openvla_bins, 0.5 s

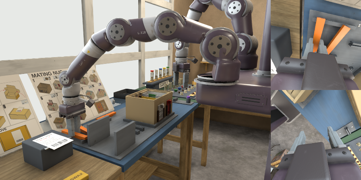R 258 -33 1187, 1 98 21, -47 -18 87, 70. L -251 171 854, 1 98 22, 53 -19 82, 19. Base. Camera 379, -1 -98 -21

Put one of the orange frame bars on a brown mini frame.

128 128 128 128 128 128 191 154 61 130 128 128 128 1 128 128 128
